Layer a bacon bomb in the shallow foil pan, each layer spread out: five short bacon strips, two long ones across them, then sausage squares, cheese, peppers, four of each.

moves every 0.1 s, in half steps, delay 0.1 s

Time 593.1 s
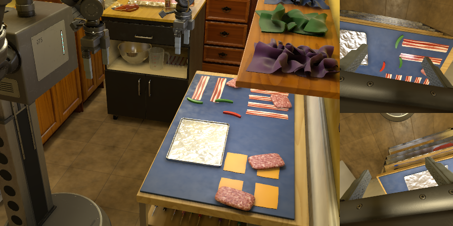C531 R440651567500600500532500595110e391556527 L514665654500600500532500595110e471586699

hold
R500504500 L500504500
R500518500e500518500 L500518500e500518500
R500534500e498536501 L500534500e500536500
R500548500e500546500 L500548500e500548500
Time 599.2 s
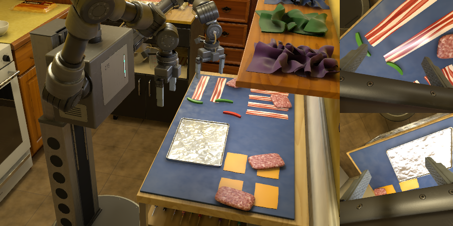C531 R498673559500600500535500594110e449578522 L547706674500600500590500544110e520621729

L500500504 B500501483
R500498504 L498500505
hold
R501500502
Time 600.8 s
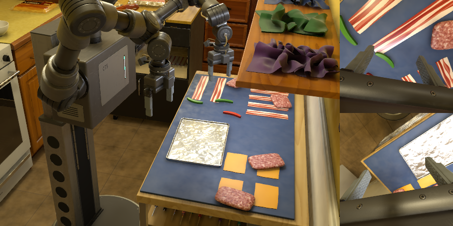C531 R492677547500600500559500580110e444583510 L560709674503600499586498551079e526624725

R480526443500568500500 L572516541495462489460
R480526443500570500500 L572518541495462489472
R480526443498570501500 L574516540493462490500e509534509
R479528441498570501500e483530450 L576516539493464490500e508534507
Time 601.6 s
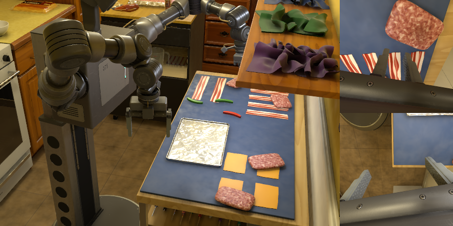C531 R484689523500600500600500492110e438597486 L591716692517598496547496588029e529636728

R481526445500568500500e478548448 L573516538491466491500e516528492
R481528440498568501500e476544454 L566514533494474492500
R481526440498568501500e472534464 L554510525496484495500
R479526441500570500500e468532469 L532506516
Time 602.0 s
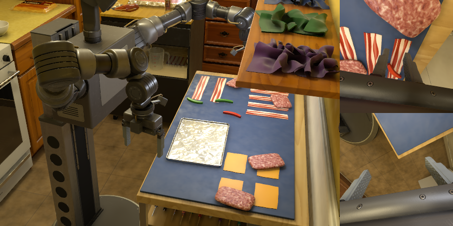C531 R480695511500600500583500445110e433606476 L605719700523597494527499596029e532641726

R480526443500570500500e466530470
R480526443500568500500
R479526441498568501500
R481526440498568501500
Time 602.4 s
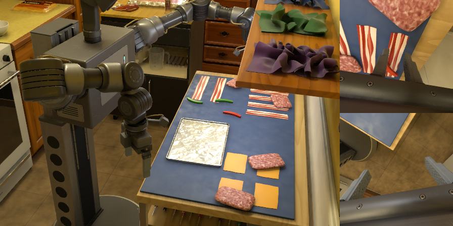C531 R476700498500600501545501411110e425613469 L608720701524597494525500597029e534642724

R482526442500564500500
R483524446500548500500e467528482
R483522455498530501500
R492512473497514499500
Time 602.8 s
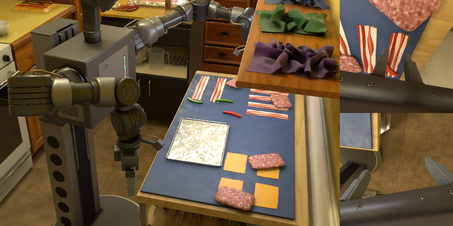C531 R473706487500600501507501400110e418620464 L608720701524597494525500597029e534642724

R496504491
hold
hold
L500518500499500498500
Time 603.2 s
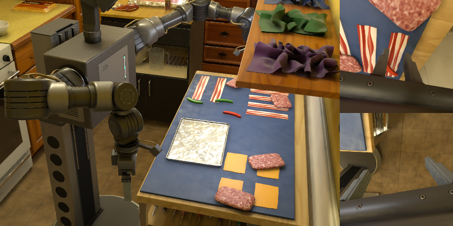C531 R472707484500600500503500400110e416622463 L608720701524597494525500597029e534642724

L500536500e502530508
L499544503e503534507
L500542504
L501528502
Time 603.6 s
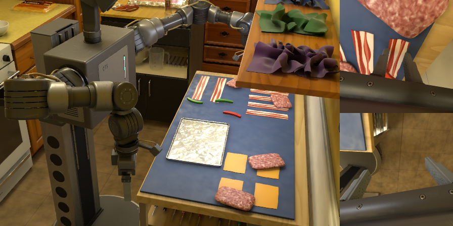C531 R472707484500600500503500400110e416622463 L608727701524597494525500597029e534647725

L500514500
hold
hold
hold
R503500501
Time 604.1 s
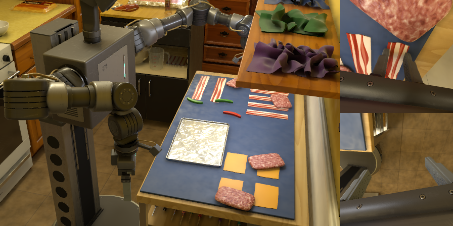C531 R471707484500600500503500400110e416622463 L608729702525597494525500597029e534648725

L500506500498500501490
L500504500498500501490
L500504500500500500490
L499506498501500502490
L499506498501500502490
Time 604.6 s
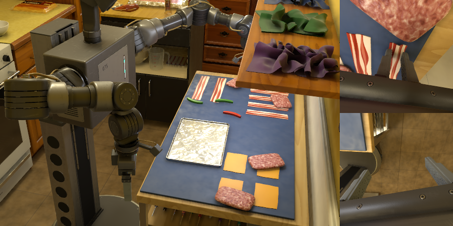C531 R472707484500600500503500400110e417622463 L608729702525597494525500597020e534648726

L500506500500500500490
L501504502500500500496
hold
L503502501
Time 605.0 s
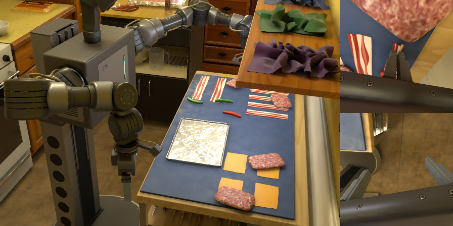C531 R472707484500600500503500400110e417622463 L608729701525597494525500597004e535648725

L513486499
L526468494498500496500
L537454489496500491500
L539452488496500486500
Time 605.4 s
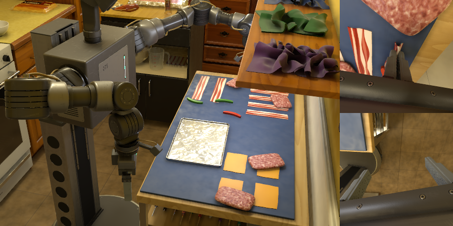C531 R472707485500600500503500400110e416622463 L611726701525597493525500597003e536647723

L531464490499500487500
L522476494498500490500
L522478494498500490500
L524468495497500488500
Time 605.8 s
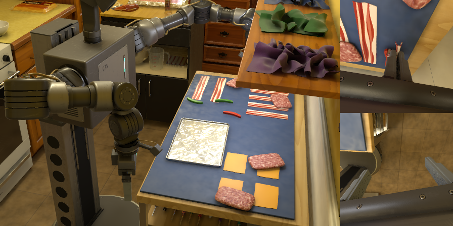C531 R472707484500600500503500400110e417622463 L617718699533594491525500597003e536645722

L518450496497500484500
L510436498495500480500
L502428499494500478500e467484538
L500428500494500478500e466484536
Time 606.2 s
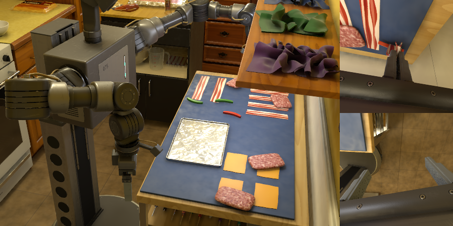C531 R472707484500600500503500400110e417622463 L621709698543590489525500597003e533644726

L500428500494500478500
L499430498495500480500
L500438500496500486500
L500450500497500493500
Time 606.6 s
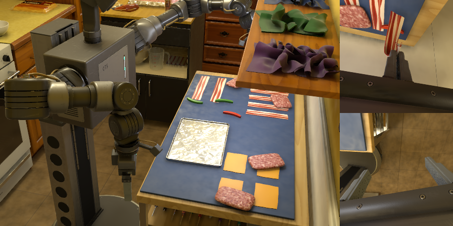C531 R472707484500600500503500400110e417622463 L621694698556581486525500597003e526641733

L500470500
hold
hold
L500500500
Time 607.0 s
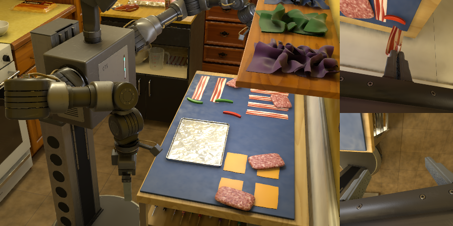C531 R472707484500600500503500400110e416622463 L621687698559579485525500597003e525640734

hold
hold
hold
hold
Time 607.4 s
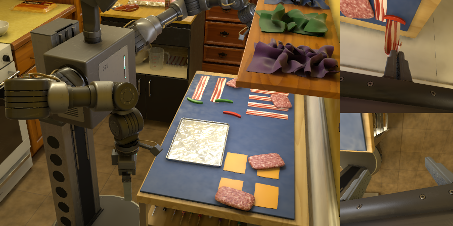C531 R472707484500600500503500400110e417622463 L621687698559579485525500597003e525640734

hold
hold
hold
hold
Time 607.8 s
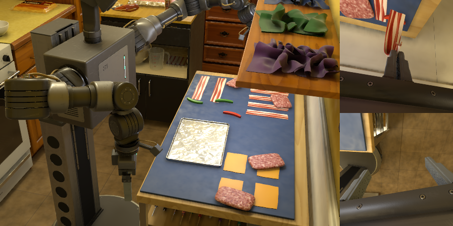C531 R472707484500600500503500400110e416622463 L621687698559579485525500597003e525640734

hold
hold
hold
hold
